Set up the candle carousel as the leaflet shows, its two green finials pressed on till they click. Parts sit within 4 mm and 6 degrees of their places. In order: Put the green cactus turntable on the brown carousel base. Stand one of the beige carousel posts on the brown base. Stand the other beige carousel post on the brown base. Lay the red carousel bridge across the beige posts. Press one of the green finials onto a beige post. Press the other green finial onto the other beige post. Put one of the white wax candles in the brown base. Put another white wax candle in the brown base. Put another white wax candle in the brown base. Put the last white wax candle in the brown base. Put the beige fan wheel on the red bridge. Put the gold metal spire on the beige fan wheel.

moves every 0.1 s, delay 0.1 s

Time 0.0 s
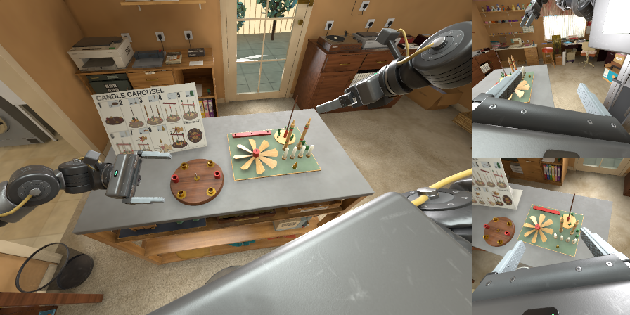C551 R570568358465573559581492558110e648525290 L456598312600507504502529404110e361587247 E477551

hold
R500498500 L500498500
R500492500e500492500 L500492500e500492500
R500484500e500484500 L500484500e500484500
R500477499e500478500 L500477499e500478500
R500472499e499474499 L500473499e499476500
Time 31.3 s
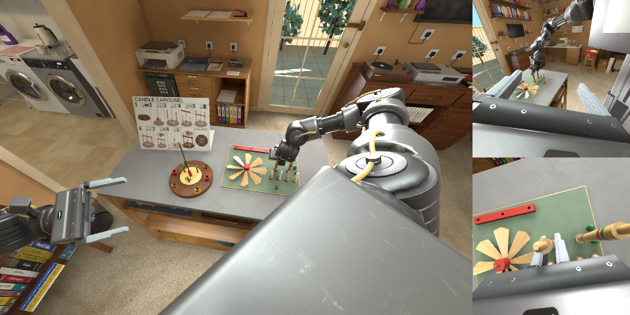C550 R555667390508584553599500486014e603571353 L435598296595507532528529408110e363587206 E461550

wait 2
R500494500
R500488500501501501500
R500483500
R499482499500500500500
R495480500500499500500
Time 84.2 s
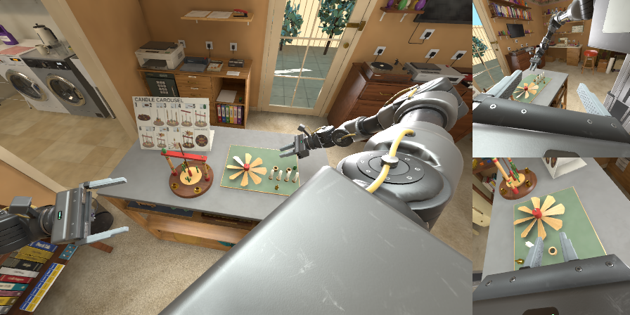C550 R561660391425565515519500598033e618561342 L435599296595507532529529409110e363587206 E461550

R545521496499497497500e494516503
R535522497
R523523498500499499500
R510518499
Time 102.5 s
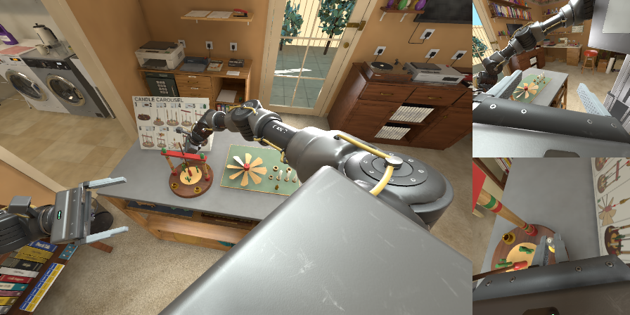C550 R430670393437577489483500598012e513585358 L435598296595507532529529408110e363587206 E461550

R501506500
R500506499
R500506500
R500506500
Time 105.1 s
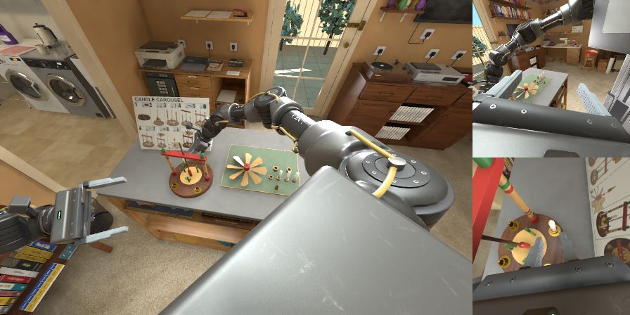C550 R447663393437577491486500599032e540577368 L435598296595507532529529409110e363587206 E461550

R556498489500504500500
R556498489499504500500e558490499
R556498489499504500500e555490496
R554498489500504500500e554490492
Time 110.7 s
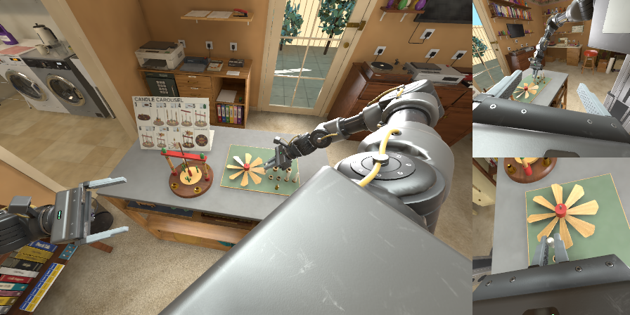C550 R531666376436577504506500600013e610564350 L435598296595507532528529408110e363587206 E461550

R442495510500496500500
R442496510500497500500
R443496510500497500500
R443497510500496500500
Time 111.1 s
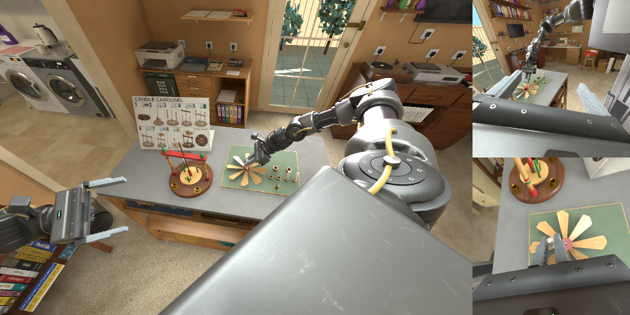C550 R510664380436577501501500600013e599567357 L435598296595507532529529408110e363587206 E461550

R443498510500496500500
R442498510500495500500
R442498510500494500500
R442498509500493500500
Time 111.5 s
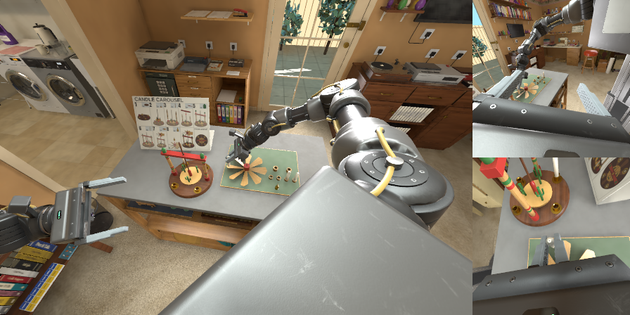C550 R484663384436576496493500600013e575572367 L435598296595507532529529409110e363587206 E461550

R445498509501494499500
R452498508501494500500
R460500506500495500500
R472506504500496500500
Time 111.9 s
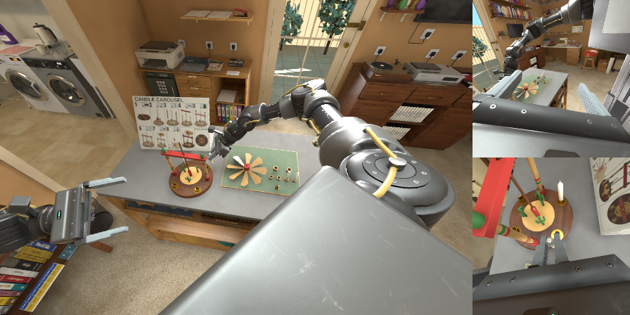C550 R466663387437577491486500599013e560573369 L435598296595507532529529408110e363587206 E461550

R482512503
R493515502501499500500
R498512501
R500506500
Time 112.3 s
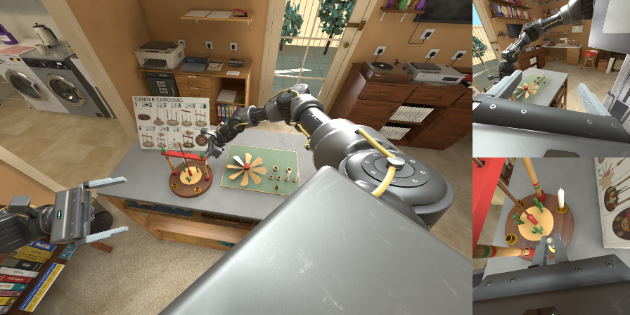C550 R459668388437577489483499598013e549578369 L435598296595507532529529408110e363587206 E461550

hold
hold
R500501500
R500503500499500500500
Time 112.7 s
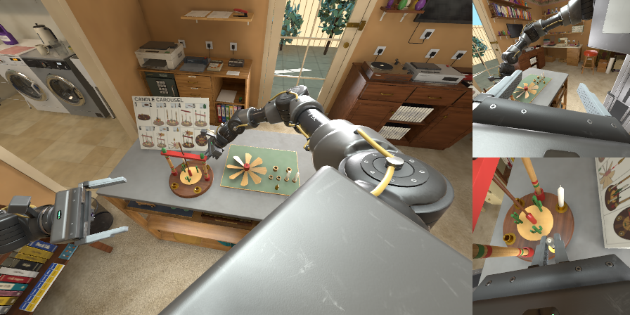C550 R459668388437577490483499598013e548578369 L435598296595507532529529409110e363587206 E461550

R500505499
R500506499
R500506500
R500505500
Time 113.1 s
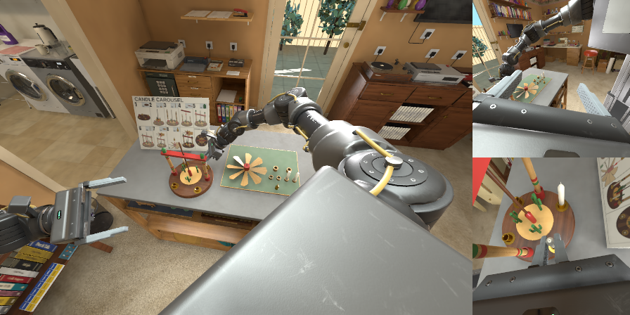C550 R459670388437577489483500598013e548579368 L435598296595507532529529408110e363587206 E461550

R500505500
R501506500
R500506500
R500506500
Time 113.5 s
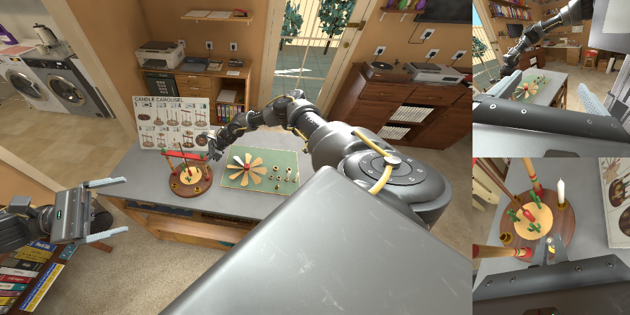C550 R459672388437577489483500598013e547581368 L435598296595507532529529409110e363587206 E461550

R500506500
R501504500
hold
R500500500
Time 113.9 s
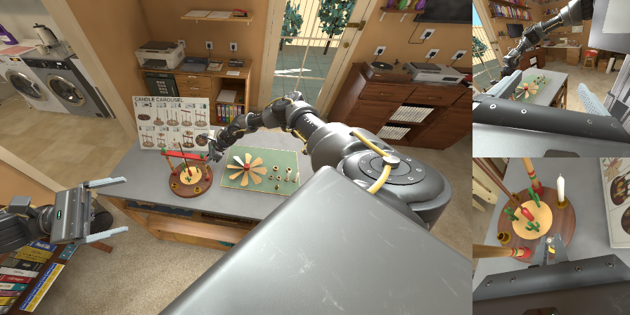C550 R459674388436576489483500598013e546582367 L435598296595507532529529409110e363587206 E461550

hold
hold
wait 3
R500500500500500500519
hold
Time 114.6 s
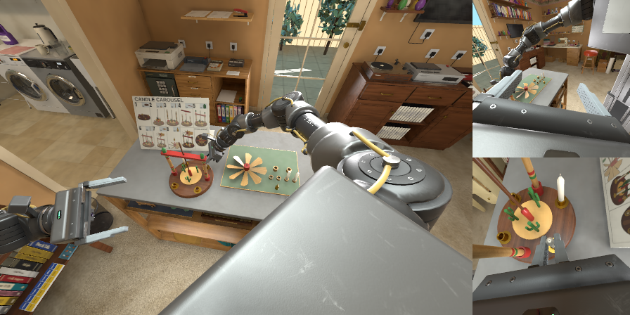C550 R459674388437577489483500598013e546582367 L435598296595507532529529409110e363587206 E461550

hold
hold
hold
hold
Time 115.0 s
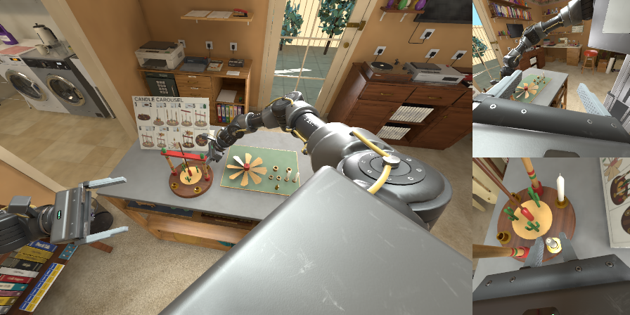C550 R459674388437577489483500598032e546582367 L435598296595507532529529408110e363587206 E461550

R502498500
R505494501
R509489502
R513483502
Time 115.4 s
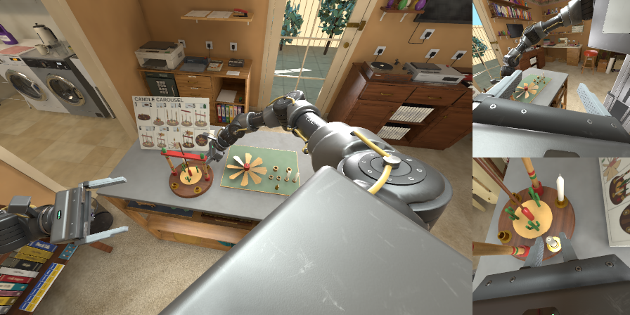C550 R461672389437577489483500598032e548581368 L435598296595507532529529408110e363587206 E461550

R518480502500501500500
R523478502500503500500
R526481501499506501500
R525487499499510501500
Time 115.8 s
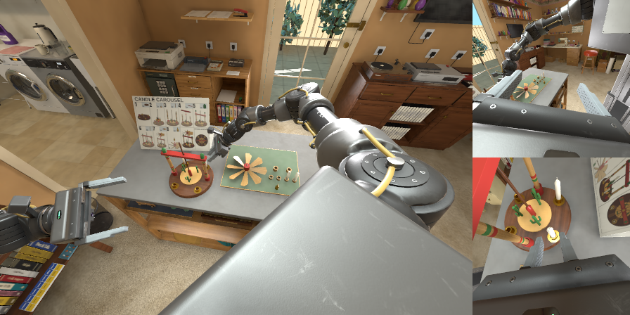C550 R468665389436577491486500599032e556576369 L435598296595507532529529408110e363587206 E461550

R526493497500514501500
R527495496500517501500
R530496495500519501500
R530495496500520501500
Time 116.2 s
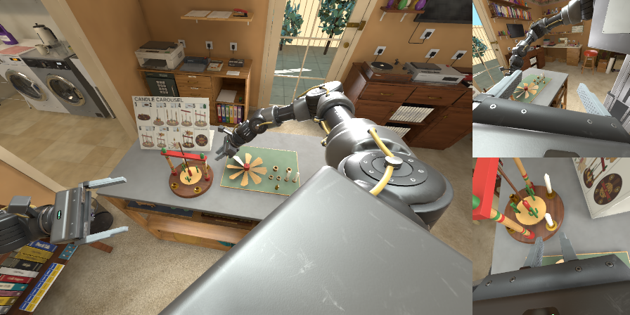C550 R480662388435576506510500600032e575574366 L435598296595507532528529408110e363587206 E461550

R531496495500520501500
R531497496500519501500
R532498495500519501500
R531497496500519501500
